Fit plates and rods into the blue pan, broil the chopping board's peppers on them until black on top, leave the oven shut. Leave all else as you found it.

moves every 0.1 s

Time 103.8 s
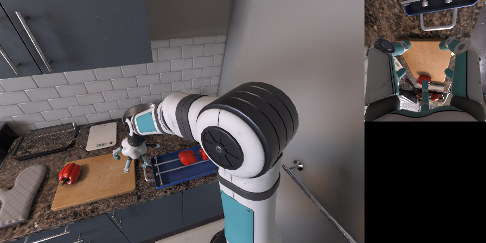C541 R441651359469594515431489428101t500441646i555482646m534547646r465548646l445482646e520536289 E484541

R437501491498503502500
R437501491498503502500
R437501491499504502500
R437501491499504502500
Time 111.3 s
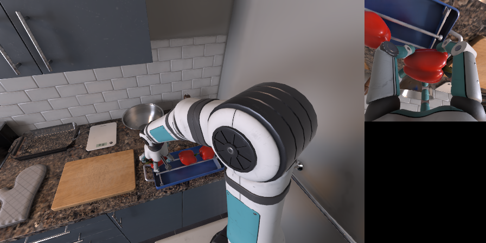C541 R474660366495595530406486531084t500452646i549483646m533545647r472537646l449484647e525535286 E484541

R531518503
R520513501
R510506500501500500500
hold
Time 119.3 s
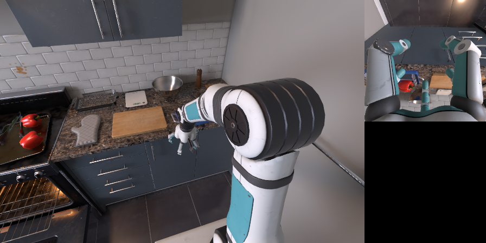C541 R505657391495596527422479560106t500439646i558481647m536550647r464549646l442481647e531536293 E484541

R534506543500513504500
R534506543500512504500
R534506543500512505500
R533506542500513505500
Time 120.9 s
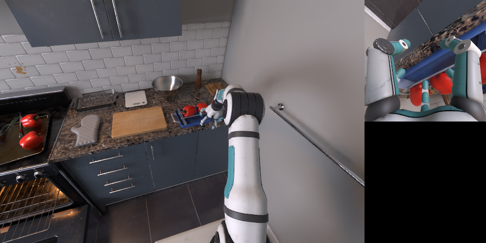C541 R546675453489594532471466590106t500439646i558481647m536550647r464549646l442481647e544570341 E484541

hold
hold
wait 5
R499499498
hold
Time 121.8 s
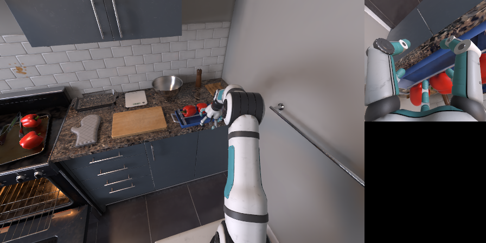C541 R546675452489594533471466589106t500439646i558481647m536550647r464549646l442481647e544569341 E484541

hold
hold
R500506500
R500515501
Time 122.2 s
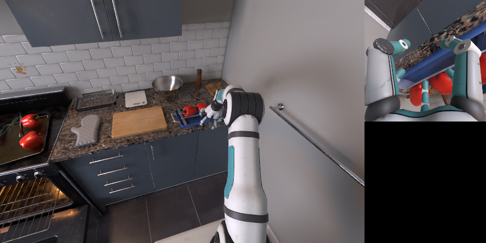C541 R546676453489594533471466589106t500439646i558481647m536550647r464549646l442481647e544570342 E484541

R500521501
R500522501
R500521499
R501517497
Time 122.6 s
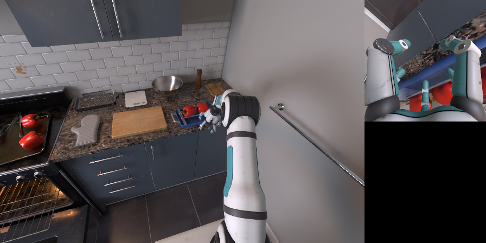C541 R546686453489594532471466589106t500439646i558481647m536550647r464549646l442481647e544575345 E484541

R502510495
R502503493
R502500492
R503499491
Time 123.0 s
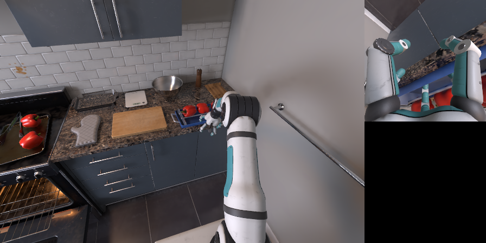C541 R547688451489594533471466589107t500439646i558481647m536550647r464550646l442481647e545574345 E484541

R503499488r500499500
R504499484500501500500m499496499
R506498480m499494499r501494500
R506498479m499494499r501494500
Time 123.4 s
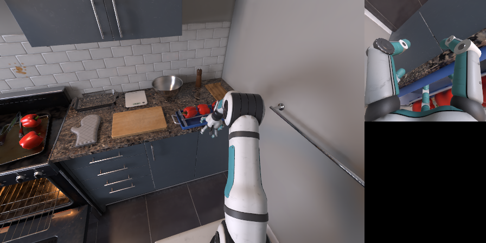C542 R548689445490594533472466590109t500439646i558481647m536552647r464552646l442481647e545570342 E484541

R506499479m500494500r501494500
R506499479500501500500r501494500
R506499479
R506499479m499495500r501494500
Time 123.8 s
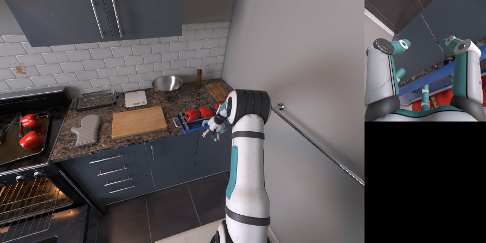C541 R550689438490594533472466590106t500439646i558481647m536549646r464550647l442481647e546565338 E484541

R506499479
R506499481500501500500
R505499484r501495500
R504499487
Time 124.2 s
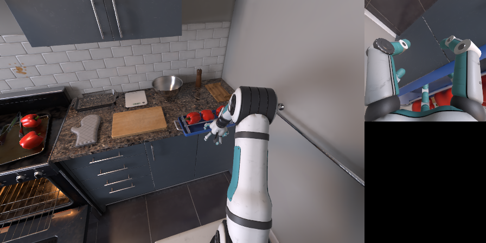C541 R552688431491594533473465590105t500439646i558481647m536548647r464549647l442481647e547561334 E484541

R503499489t500501500
R503500491r501495500
R502500493m498497500
R501499496
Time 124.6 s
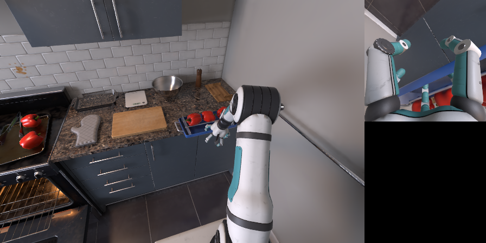C541 R553688428491594533473465590105t500440646i558481647m536549647r464549647l442481647e547560333 E484541

hold
hold
hold
R500491501
R499482502r502495499
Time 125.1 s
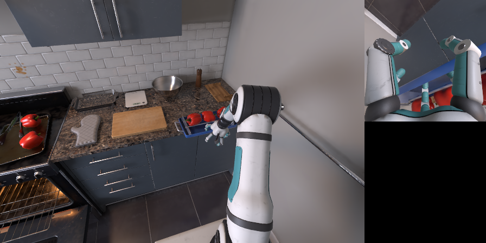C541 R553686428491594533473466590103t500440646i558481647m535547647r465547647l442481647e547560332 E484541

R501470496501500501500
R504463485502500501500m500499500r501498499
R508462473503500501500m501502500r499503500
R511466464503500501500m501503500r499504501
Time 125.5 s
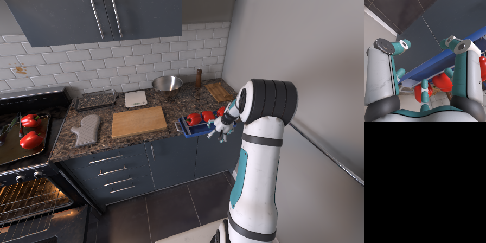C541 R555672421489593536473462589101t500440646i558481647m535547647r466546646l442481647e547551322 E484541

R512469460504500502500r499504501
R511471461504500502500
R510475467503500501500
R508481475502500501500
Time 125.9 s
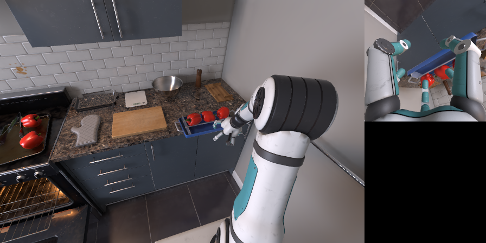C541 R560660406488590542474457586104t500440646i558481647m535549647r465549647l442481647e547540305 E484541

R504490486
hold
hold
hold
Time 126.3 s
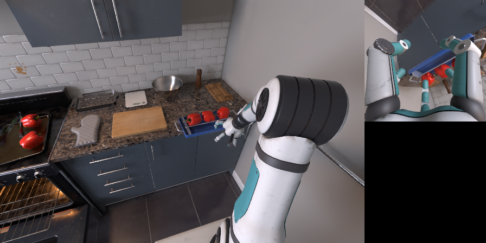C541 R560659404487590542475456586104t500440646i558481647m535549647r465549647l442481647e546539301 E484541

hold
hold
Rt500518501i488504500m498498500r502498500l512504500
Rt500508505i490504501l511503501
Rt500508505i490504501l510503501
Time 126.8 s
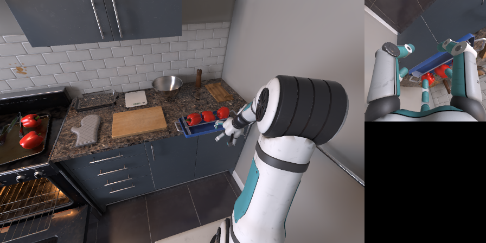C541 R560659404487590542475456586095t500450649i549484647m534547647r466547647l451484647e546539301 E484541

Rt500509504i491503501l510503501
Rt500511503i490503500m500499500r500499500l510503500
Rt500514501i490503500l511504500
Rt500517499i489503499l511504499
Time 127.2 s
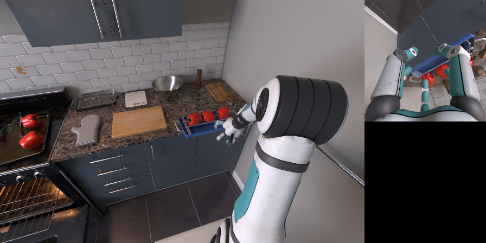C541 R560659404487590542475457586085t500463653i539487648m534547647r466546647l462488648e546539301 E484541

Rt500519497i490503499l510504499
Rt500519496i492503499l507502499
Rt500518495
hold
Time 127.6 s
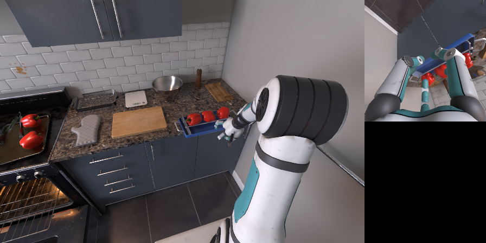C541 R560659404487590542475457586070t500486648i530490647m534546647r466546647l470490647e546539301 E484541

hold
hold
R500501499
R500504499e500505500
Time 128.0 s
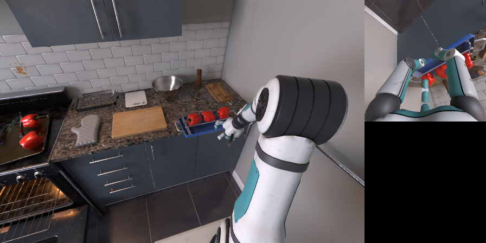C541 R560659404487590542475456586067t500490647i529491647m534546647r466546647l470490647e546539301 E484541

R500509499e500511499
R501512499e500515499
R501515499e500517499
R500519499e500520500
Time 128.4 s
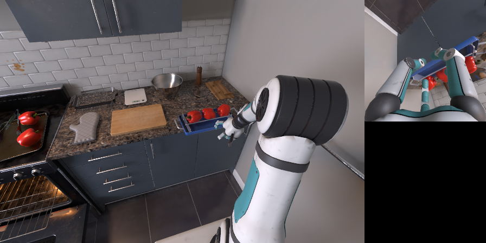C541 R561659404487590542475456586067t500490647i529491647m534546647r466546647l470490647e546538301 E484541

R500523499e500522502
R500526499e501522504
R501523499e501521502
R500520499e500520500
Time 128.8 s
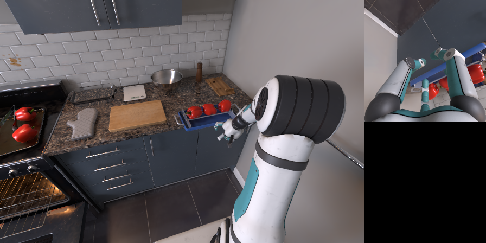C541 R561660404487590542475457586067t500490647i529491647m534546647r466546647l470490647e547538302 E484541

R500518499e500520499
R500519499e500520499
R501520499e500521500
R501520499e500521500
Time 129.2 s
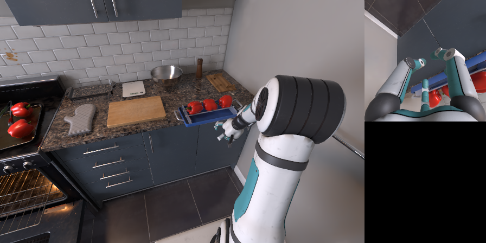C541 R561660404487590542475457586067t500490647i529491647m534546647r466546647l470490647e547538302 E484541

R500519499e500521499
R500520499e500521500
R500519499e500521500
R500520499e500521500
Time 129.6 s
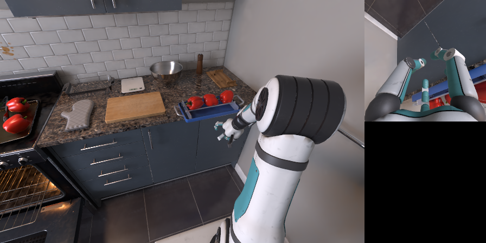C541 R561660404487590542475456586067t500490647i529491647m534546647r466546647l470490647e546538302 E484541

R500520499e500521500
R500520499e500521500
R500520499e500521500
R500519499e500521500
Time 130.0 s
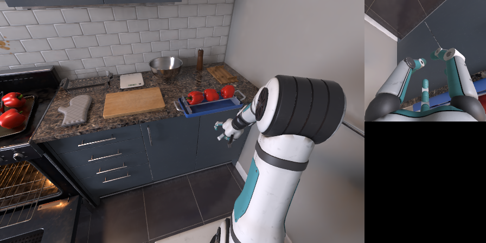C541 R560660404487590542475457586067t500490647i529491647m534546647r466546647l470490647e546538302 E484541

R500520499e500521500
R501520499e500521500
R501520499e500521500
R500520499e500521500
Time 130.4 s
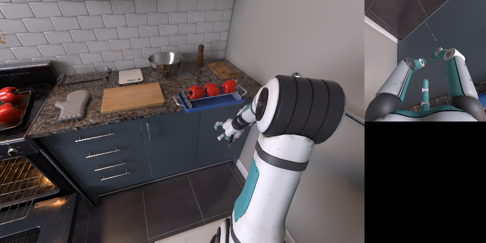C541 R561660404487590542475456586067t500490647i529491647m534546647r466546647l470490647e546538302 E484541

R500520499e500521500
R500520499e500521500
R500520500e500521500
R500520500e500521500
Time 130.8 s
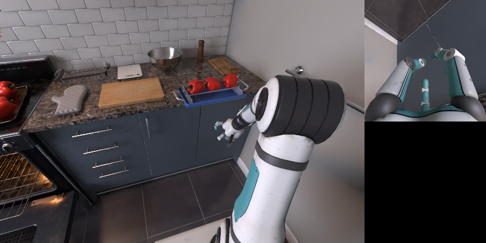C541 R560660404487590542475456586067t500490647i529491647m534546647r466546647l470490647e546538302 E484541

R501520499e500521500
R501520499e500521500
R500520499e500521500
R500519499e500521500
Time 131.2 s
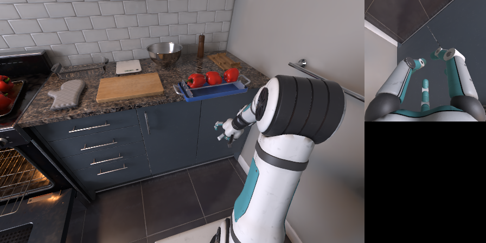C541 R560660404487590542475457586067t500490647i529491647m534546647r466546647l470490647e547538302 E484541

R500518499e500520499
R500517499e500520498
R500514499e499519497
R500509500e499513498
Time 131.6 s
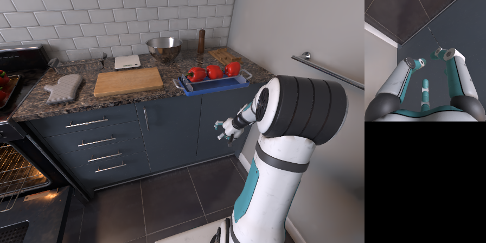C541 R560658404487590542475457586067t500490647i529491647m534546647r466546647l470490647e546538301 E484541

R501504500e500507500
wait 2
R500500499
hold
R503500500501501499500
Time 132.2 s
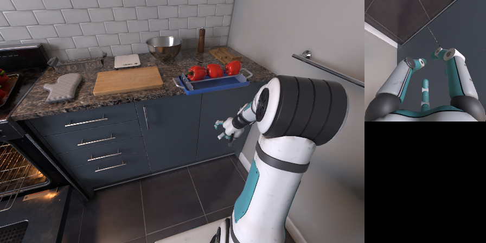C541 R561658404487590542475456586067t500490647i529491647m534546647r466546647l470490647e546539301 E484541

R509500502502502497500
R514500503503504495500
R518500505504506494500
R522498506505507492500
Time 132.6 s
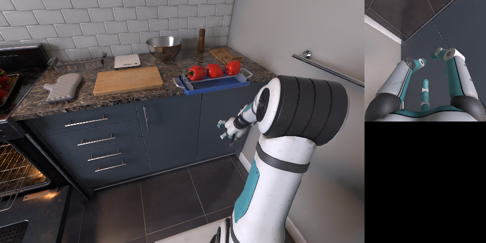C541 R566658406495589546477454586067t500490647i529491647m534546647r466546647l470490647e546539301 E484541

R525496508507507491500
R526493511509508491500
R527490513512508491500
R526486515514508491500
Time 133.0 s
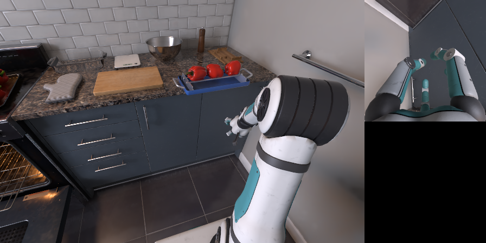C541 R578656411512582557480446582067t500490647i529491647m534546647r466546647l470490647e547539301 E484541

R524481516516507491500
R519477518518505493500
R514474518520503495500
R507472519522500497500
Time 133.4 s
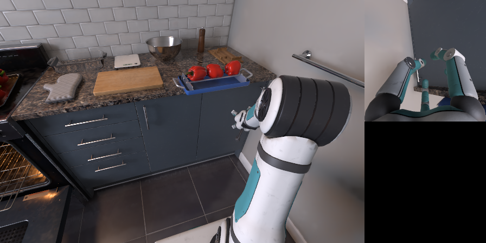C541 R586646419525562574479429567067t500490647i529491647m534546647r466546647l470490647e547539301 E484541

R500470518522498499500
R492469516522495501500
R486468513522492503500
R480469510521490506500
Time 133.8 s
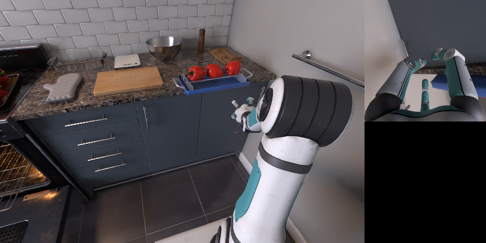C541 R583632427519535592477411539067t500490647i529491647m534546647r466546647l470490647e548539301 E484541

R475471506519488508500
R472473502516487508500
R471476499514486509500
R471479496512486510500
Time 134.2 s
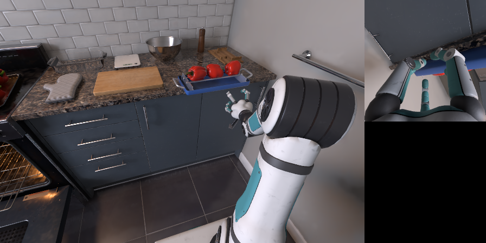C541 R571619429498513599484402512067t500490647i529491647m534546647r466546647l470490647e548539300 E484541

R472483493510486509500
R474485492508487508500
R478488492506488508500
R483490492505490506500
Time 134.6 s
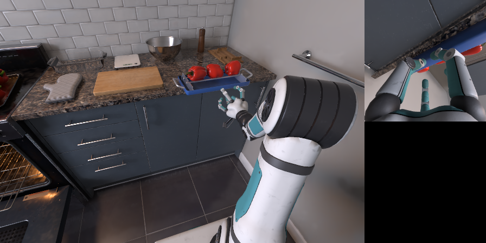C541 R559613426478500598496400499067t500490647i529491647m534546647r466546647l470490647e548539300 E484541

R488493493504492504500
R492496495502495503500
R496498497
hold
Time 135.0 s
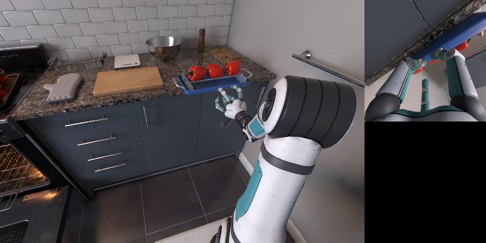C541 R555611424471495596501400495067t500490647i529491647m534546647r466546647l470490647e549539300 E484541

hold
R501499500
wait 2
R498500508502499501500
R495500517504499502500
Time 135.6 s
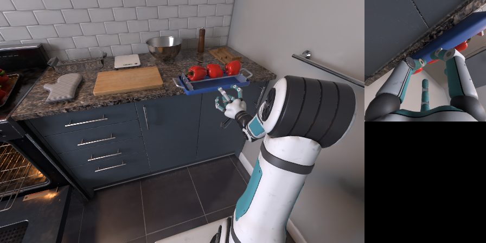C541 R555611426470494595502400494067t500490647i529491647m534546647r466546647l470490647e549539302 E484541

R494502523506500502500
R493501524507500502500
R493501524507500502500
R492500522507500502500
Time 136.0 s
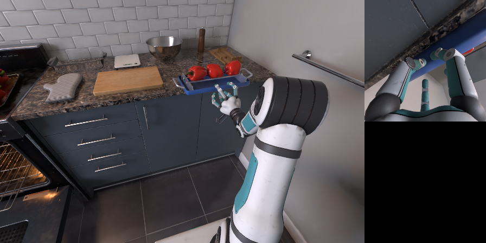C541 R552611436470484594505401485067t500490647i529491647m534546647r466546647l470490647e550545313 E484541

R493500520506500502500
R494499518505500502500
R496499515504500501500
R496499514503500501500
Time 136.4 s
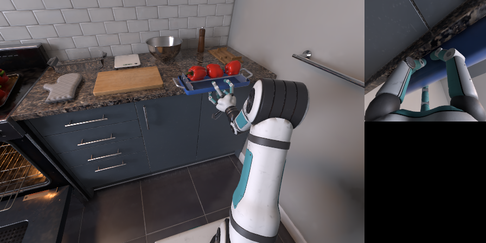C541 R549611444471476593507403478067t500490647i529491647m534546647r466546647l470490647e550550321 E484541

R496498512
R497497509502500501500
R499497504
hold
